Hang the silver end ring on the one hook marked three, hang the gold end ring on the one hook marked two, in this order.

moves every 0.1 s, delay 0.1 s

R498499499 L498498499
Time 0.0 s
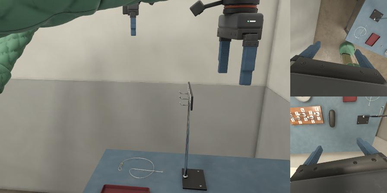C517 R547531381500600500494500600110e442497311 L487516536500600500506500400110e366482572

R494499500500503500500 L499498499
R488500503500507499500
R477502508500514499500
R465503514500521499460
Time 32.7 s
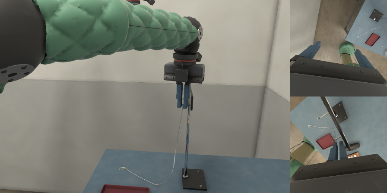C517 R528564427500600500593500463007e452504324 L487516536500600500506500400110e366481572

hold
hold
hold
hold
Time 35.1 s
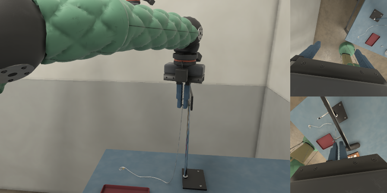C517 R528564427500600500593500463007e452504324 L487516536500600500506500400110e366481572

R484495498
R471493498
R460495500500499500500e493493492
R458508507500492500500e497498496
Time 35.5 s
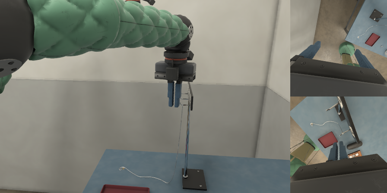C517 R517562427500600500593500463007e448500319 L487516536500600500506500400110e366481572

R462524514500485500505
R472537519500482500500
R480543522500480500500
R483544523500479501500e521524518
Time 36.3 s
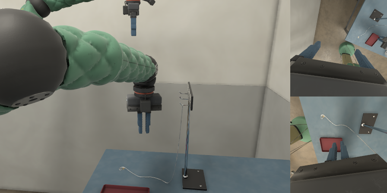C517 R497597445501600499598500521012e458514327 L487515536500600500506500400110e366481572

R483545521500479500500e519531522
R484546519501479500500e518531522
R485545518501480500500e517531522
R485544516500481500500e516532523
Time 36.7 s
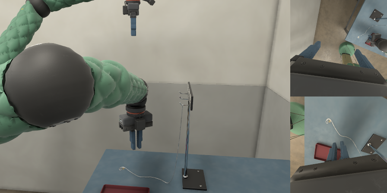C517 R490617454500600499586500550012e465525336 L487516536500600500506500400110e366481572

R485541515500484500500e513528521
R488536511501490500500
R491527507
R494520504
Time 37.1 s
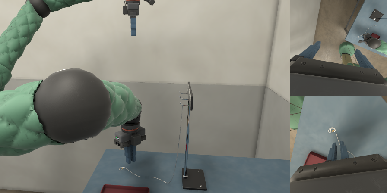C517 R485634460500600500578500563012e469534342 L487516536500600500506500400110e366481572

R496511502
R497504500
hold
R499499499
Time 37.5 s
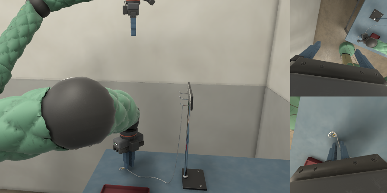C517 R485637460500600500578500563012e470536343 L487516536500600500506500400110e366481572

hold
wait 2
R499502500
R498506500
R498508500
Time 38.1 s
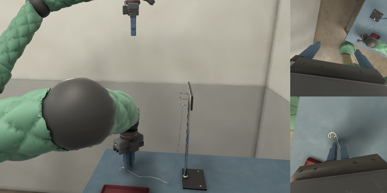C517 R485638461500600500578500563012e470536343 L487516536500600500506500400110e366481572

R498506500
R499504500
R499502499
hold
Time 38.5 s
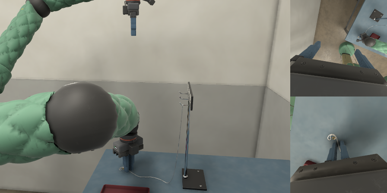C517 R484641461500600500578500563012e471538344 L487516536500600500506500400110e366481572

hold
hold
R499499499500500500497
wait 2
R499499499500500500496
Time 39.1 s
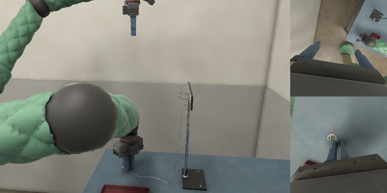C517 R484641461500600500578500563008e471538344 L487516536500600500506500400110e366481572

hold
R499499499500500500497
hold
hold
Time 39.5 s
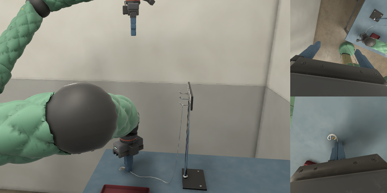C517 R484641461500600500578500563000e471538344 L487516536500600500506500400110e366481572

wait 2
R502497501500499500500
R505494504500497500500
R509493508500491500500
R512494510500485500500
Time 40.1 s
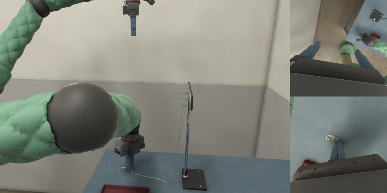C517 R487640463500600500574500568000e471539346 L487516536500600500506500400110e366481572

R515496510500483500500e504511514
R516498508500482500500e503509513
R517498506500482499500e504513511
R518498505500482499500e504515510
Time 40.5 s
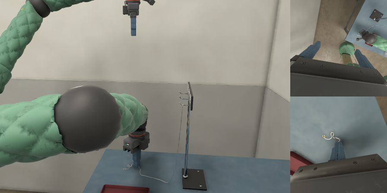C517 R494639467500600499553500585000e472542349 L487516536500600500506500400110e366481572

R519498504500482500500e504515509
R519499503501482500500e504515509
R519498501501482500500
R519498500500482499500
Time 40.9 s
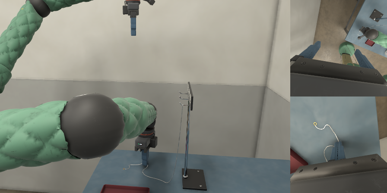C517 R503639469500600500528500596000e473546351 L487516536500600500506500400110e366481572

R519499499500484499500
R519499498500486500500
R519499497500492500500
R518498497
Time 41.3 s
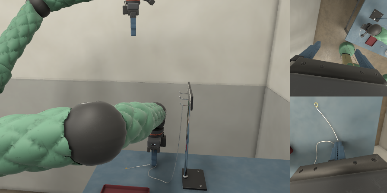C517 R511639468500600500508500600000e474549352 L487516536500600500506500400110e366481572

R513498498
R507499499
R503499499
hold
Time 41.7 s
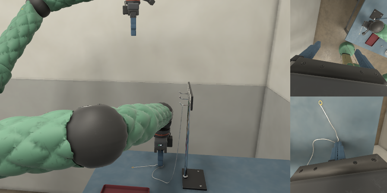C517 R516640468500600500509500600000e474550353 L487516536500600500506500400110e366481572

hold
hold
hold
hold
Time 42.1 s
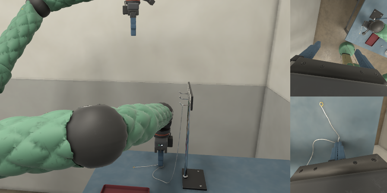C517 R516640468500600500509500600000e474550353 L487516536500600500506500400110e366481572

R499498499
hold
hold
R499498499500499500512
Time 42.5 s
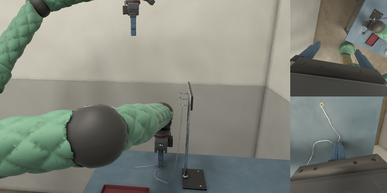C517 R516639468500600500509500600000e474550353 L487516536500600500506500400110e366481572

hold
hold
hold
hold
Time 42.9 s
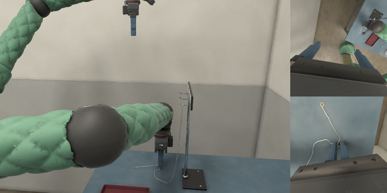C517 R516639468500600500508500600012e474550353 L487516536500600500506500400110e366481572

hold
R493496499
R486493498500498500500
R474491498500495500500
R465491498501493500500e499495497
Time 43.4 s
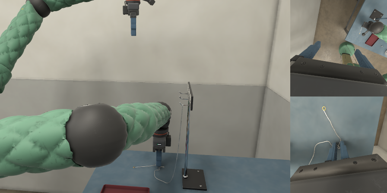C517 R512638468500600500505500600012e473548351 L487516536500600500506500400110e366481572

R464495498501494500500
R467498498500495500500
R476500498500496500500
R485500499500497500500
